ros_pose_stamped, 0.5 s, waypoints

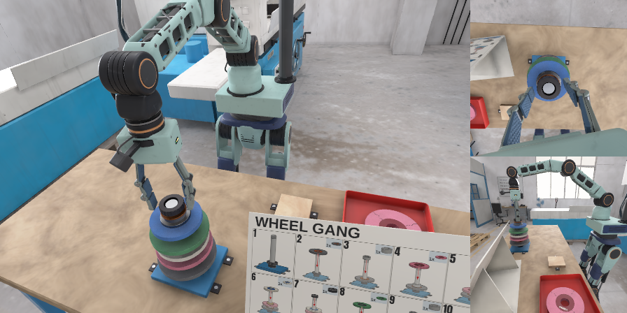R 680 61 245, 0 -1 -100, 30 -95 1, 72. Base. Camera 1015 385 662, -73 -34 -59, -36 93 -9
pose: {position: {x: 0.6804, y: 0.0615, z: 0.2446}, orientation: {x: 0.989, y: 0.150, z: -0.001, w: 0.003}}
gripper: {position: 0.0720}
base: {forward: 0.0000, left: 0.0000, turn_left: 0.000}

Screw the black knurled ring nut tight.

pose: {position: {x: 0.6748, y: 0.0397, z: 0.2914}, orientation: {x: 0.989, y: 0.150, z: -0.001, w: 0.003}}
gripper: {position: 0.1000}
